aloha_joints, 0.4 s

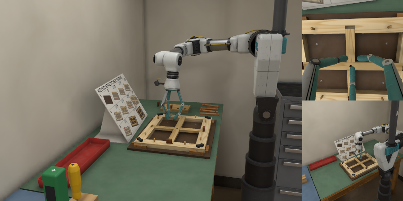R joints 87 26 -95 101 -96 81 17, 454 24 88, 4 6 -100, -51 -86 -7, 28, tips 0 -21 200, 17 10 200, -17 10 199. Torso joints 417. Base. Camera 163 1333 556, 28 -92 -27, -96 -28 -2
[1.512, 0.452, -1.653, 1.762, -1.683, 1.407, 0.288, 0.16, 0.000, -0.021, 0.200, 0.017, 0.010, 0.200, -0.017, 0.010, 0.199, 0.417, 0.000, 0.000, 0.000]

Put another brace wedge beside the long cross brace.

[1.530, 0.702, -1.669, 1.809, -1.666, 1.409, 0.400, 0.16, 0.000, -0.020, 0.199, 0.018, 0.011, 0.200, -0.018, 0.010, 0.200, 0.417, 0.000, 0.000, 0.000]
